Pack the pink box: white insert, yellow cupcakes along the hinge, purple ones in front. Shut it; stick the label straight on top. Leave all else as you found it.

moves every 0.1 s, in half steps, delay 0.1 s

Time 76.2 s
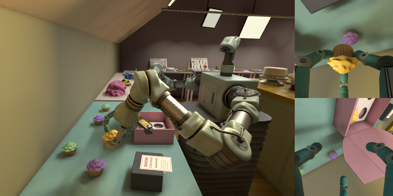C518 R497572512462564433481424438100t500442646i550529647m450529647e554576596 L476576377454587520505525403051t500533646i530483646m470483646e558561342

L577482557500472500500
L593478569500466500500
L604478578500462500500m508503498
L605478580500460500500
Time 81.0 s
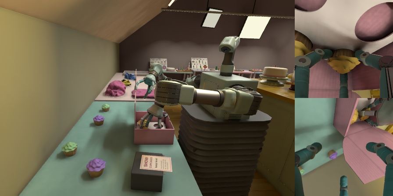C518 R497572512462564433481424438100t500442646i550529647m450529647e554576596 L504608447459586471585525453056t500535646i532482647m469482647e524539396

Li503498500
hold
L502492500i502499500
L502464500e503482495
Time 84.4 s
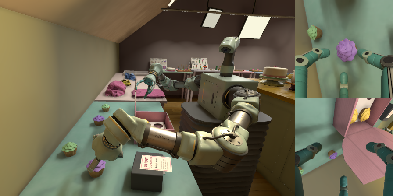C518 R497572512462564433481424438100t500442646i550529647m450529647e554577596 L463595370459579546591531529064t500540647i535480647m466480647e557562343

L503496504
hold
hold
L495518507t500503500i502499500m497498500
L488540514
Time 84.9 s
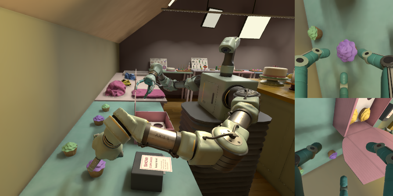C518 R497572512462564433481424438100t500442646i550529647m450529647e554577596 L463595370459579546591531529064t500540647i535480647m466480647e556562343

L485556520i502499500
L485556520
L488546516
L492534511
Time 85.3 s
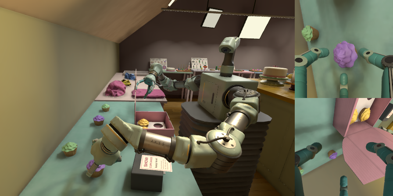C518 R497572512462564433481424438100t500442646i550529647m450529647e554577596 L460604373459579546591530528069t500543647i537479646m463479647e555566345

L495518509
hold
hold
L502498500498498500500
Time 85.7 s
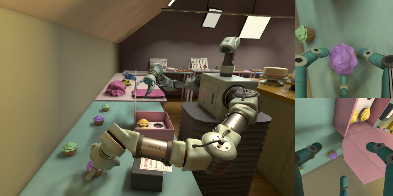C518 R497572512462564433481424438100t500442646i550529647m450529647e554577596 L459609375459579546591531528069t500543647i537479646m463478647e553569347

hold
hold
hold
Lt500495500i496502500m504502500
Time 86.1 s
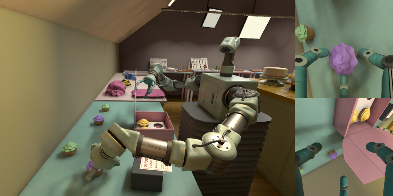C518 R497572512462564433481424438100t500442646i550529647m450529647e554577596 L459609375459579545591531529069t500543647i537479646m463478647e553569347

Lt500488500i490506500m510506500
Lt500487500i490506500m510506500
Lt500487500i490506500m510506500
Lt500495500i498501500m501501500
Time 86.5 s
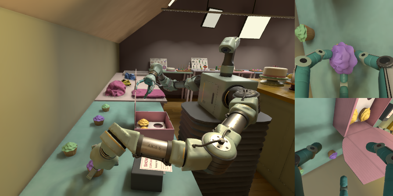C518 R497572512462564433481424438100t500442646i550529647m450529647e554577596 L459609375459579545591531529050t500531648i529483647m470482647e553569347

Lt500496498i495503498m505504498
Lt500494497i490506496m510507496
Lm510506496
L504492501i492505497
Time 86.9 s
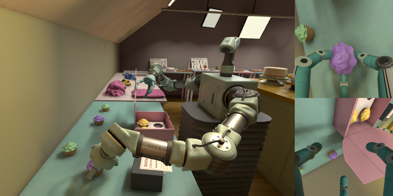C518 R497572512462564433481424438100t500442646i550529647m450529647e554577596 L459609375459579545591531529049t500531647i529483647m471483647e553569347

L504464499
L506430501500502500500
L527408508500506500500
L557410520500512500500
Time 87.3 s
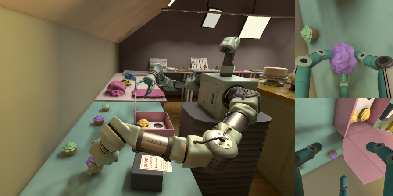C518 R497572512462564433481424438100t500442646i550529647m450529647e554577596 L460600375459579546591531528048t500530647i529483646m472483646e554564346

L589426527500516500500
L608442535502520500500
L619456539502524500500
L620462543502526500500
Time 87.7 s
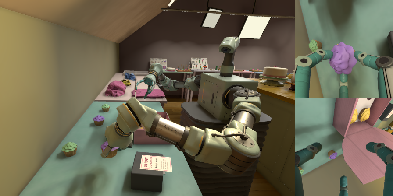C518 R497572512462564433482424438100t500442646i550529647m450529647e554577596 L477588381464579550593531518048t500530647i528484646m472483646e565560337

L616464550500530500500
L612462558502532500500
L605462569502536500500
L597462581502540498500
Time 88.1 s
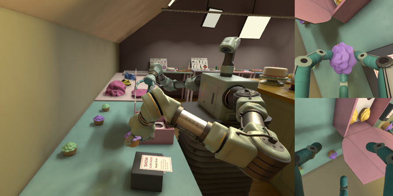C518 R497572512462564433481424438100t500442646i550529647m450529647e554577596 L497582391474579556595531500048t500530647i528484646m472483646e574558332

L582464593500542498500i492504498m508504498
L570468605500544498500
L557476615500540500500
L550484620502536500500
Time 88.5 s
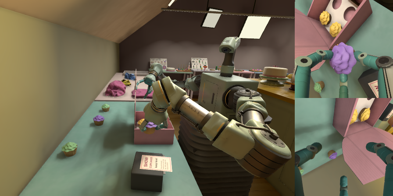C518 R497572512462564433481424438100t500442646i550529647m450529647e554577596 L511577408489579560592531476047t500530647i528484646m472483646e570555334

L540490623502530500500
L535494626502528500500
L529500627500524500500
L525504630500522500500
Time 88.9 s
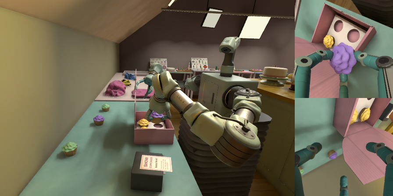C518 R497572512462564433481424438100t500442646i550529647m450529647e554577596 L517576431500579562586531460047t500530647i528484646m472483646e556555342

L523508628500518500500
L523512628502518500500
L523522626502516500500
L520530620502516500500
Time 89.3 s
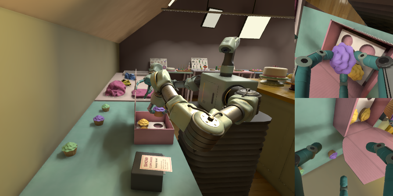C518 R497572512462564433481424438100t500442646i550529647m450529647e554577596 L521579454508579561581531451047t500530647i528484646m472483646e542556357

L516540597500512500500
L512544567500510502500
L507532533
hold
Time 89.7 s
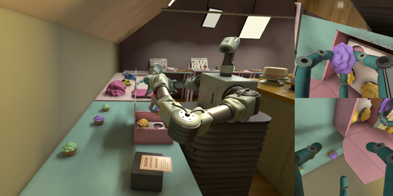C518 R497572513462564433481424438100t500442646i550529647m450529647e554577596 L523586468511579560578530445047t500530647i528484646m472483646e535559367

L504500499502500500500
L504498497
hold
L502500500
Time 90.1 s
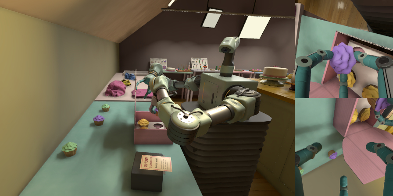C518 R497572512462564433482424438100t500442646i550529647m450529647e554577596 L523587469512579561578531445047t500530647i528484646m472483646e534561368

L500518500
L500538500
L500554500
L500556500e509552505
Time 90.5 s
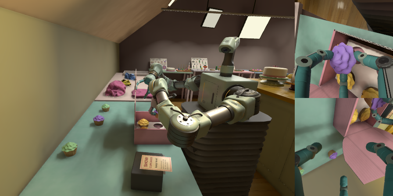C518 R497572512462564433481424438100t500442646i550529647m450529647e554577596 L523592469512578561578531445047t500530646i528484646m472483646e535565368

L502556500
L502554500
L504550499
L502540498
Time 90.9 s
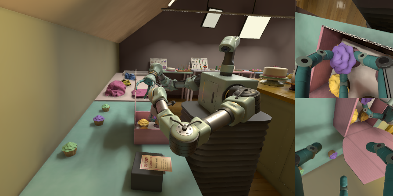C518 R497572512462564433481424438100t500442646i550529647m450529647e554576596 L523602469512578561578531445047t500530646i528484646m472483646e536572369

L502532498
L502526498
L502516500
L502506500
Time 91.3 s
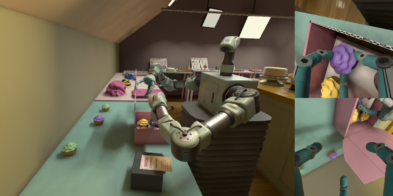C518 R497572512462564433481424438100t500442646i550529647m450529647e554576596 L523608469512578561578531445046t500530646i527484646m472483646e538577369

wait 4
L502498498
L501498496
hold
hold
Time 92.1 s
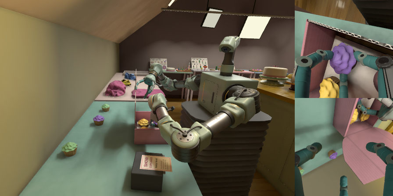C518 R497572512462564433481424438100t500442646i550529647m450529647e554576596 L523609469512578561578531445046t500530646i527484646m473483646e538578369

hold
R479498511506496501500t500505500i497498500m503499500 Lt500496499i494503498m505503499
R451498525512490502500t500512500i490494500m510495500 Lt500499500i498501500m502501500
R416500537521484505500i490494500 Lt500501500i501500500m499500500
R394506534527482508500t500498500i499500500m501499500 L502492500t500502500i502499500m498499500
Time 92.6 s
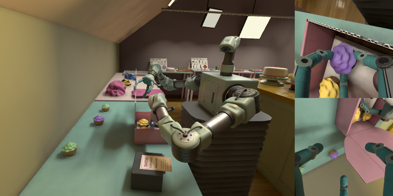C518 R492573515464567435484427434086t500450647i545526647m455526647e551573595 L523608469512579561578531445047t500530647i528484647m472483647e538578369

R382516519532480511500t500503500i493496499m507496499 L502464498t500504500i503498500m497498500
R378524498533482515500t500501500i498499500m501499500 L504428497t500504500i504498500m497498500
R385534472531482520500t500506499i494496499m506496499 L500396488500498502500t500509500i506497500m493496500
R391538449529484522500t500502500i499500500m501499500 L498384474501496504500m495498500e493422481
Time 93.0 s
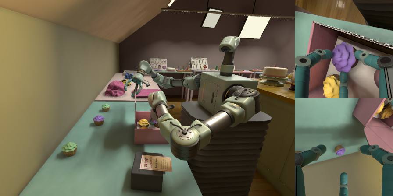C518 R471576518467575443498439420077t500453647i539523646m460523647e538568585 L523601469512579561578531445056t500535647i531482647m468481647e536570368

R401540432529486522500t500503500i496498500m504498500 L491398441501494508500i503498500
R405534419529486522500t500500501i501501500m499501500 L484422407504490514500
R410526408529486518500m499501500 L479444382505486518500
R413516400530484514500t500499500 L477456372505484519500
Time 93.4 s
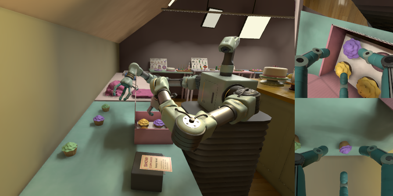C518 R452584507463580454513455412072t500455647i537522646m462522646e525565569 L520585458504578562578536450066t500541647i535480647m464480647e543560356

R420518396530484510500 L477460370505482521500
R429526399527484506500 L477464372505482523500
R444542419519488503500 L477464372506480525500
R462550445512494502500 L477462374506480525500
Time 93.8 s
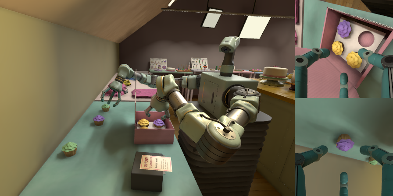C518 R439587492463585463523470407074t500455647i539522646m461523646e516560552 L516578437489576564578547458066t500541647i535480647m464480647e556559343

R480538475 L476462376505480523500
L476462378503482524500
R500502500 L476462378503482522500
L476464378503484520500
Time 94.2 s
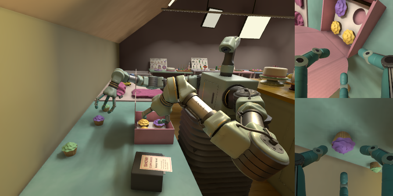C518 R433594485463587467526475407074t500455647i539523646m461523646e513561541 L510571412468570564574561471066t500541647i535480647m464480647e578558330

L478468392504486516500
R502498502 L481474414504490514500
L489482449
L497490480501496504500
